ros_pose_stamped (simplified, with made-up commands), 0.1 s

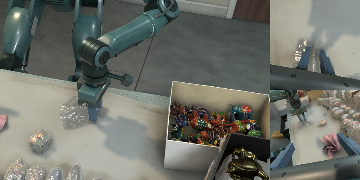R 447 -104 202, 27 82 -50, 95 -31 1, 110. L 462 260 17, 0 0 -100, 98 -21 0, 24. Camera 1125 401 699, -75 -4 -66, -11 99 6
right_pose: {position: {x: 0.4473, y: -0.1040, z: 0.2020}, orientation: {x: -0.699, y: -0.512, z: -0.407, w: 0.290}}
right_gripper: {position: 0.1100}
left_pose: {position: {x: 0.4621, y: 0.2600, z: 0.0172}, orientation: {x: 0.778, y: 0.629, z: -0.002, w: 0.001}}
left_gripper: {position: 0.0243}

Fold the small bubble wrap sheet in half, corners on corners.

right_pose: {position: {x: 0.4473, y: -0.1040, z: 0.2021}, orientation: {x: -0.699, y: -0.512, z: -0.407, w: 0.290}}
left_pose: {position: {x: 0.4621, y: 0.2599, z: 0.0232}, orientation: {x: 0.777, y: 0.629, z: -0.001, w: 0.001}}
left_gripper: {position: 0.0143}
